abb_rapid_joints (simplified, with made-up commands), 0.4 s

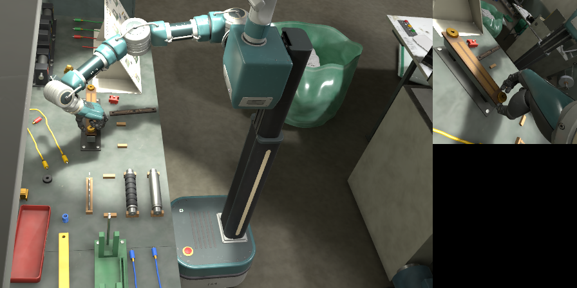R joints 82 1 -103 43 -71 110 22, 547 -4 95, -1 1 -100, -94 -35 1, 33, tips 15 23 124, 24 71 125, 7 71 125, -10 40 66, -22 39 59. Torso joints 743. Base. Camera 574 1259 1389, -25 -65 -72, -97 18 18
MoveAbsJ [82.1,0.7,-103.4,42.8,-71.0,109.7,22.5], v10, fine, tool0;
g_MoveTo 33.0;
Set_thumb [15.0,22.8,123.9];
Set_index [23.6,70.8,125.1];
Set_middle [6.6,70.9,124.8];
Set_ring [-9.8,40.4,66.0];
Set_little [-21.7,39.1,59.3];
Set_torso [743.0];
Set_base [0.0,0.0,0.0];

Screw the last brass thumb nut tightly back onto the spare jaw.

MoveAbsJ [87.9,0.9,-112.2,63.5,-88.8,105.8,-11.0], v300, fine, tool0;
g_MoveTo 32.8;
Set_thumb [14.3,23.1,123.9];
Set_index [23.6,70.6,125.1];
Set_middle [6.6,70.8,124.9];
Set_ring [-9.8,40.0,65.8];
Set_little [-21.3,39.1,59.0];
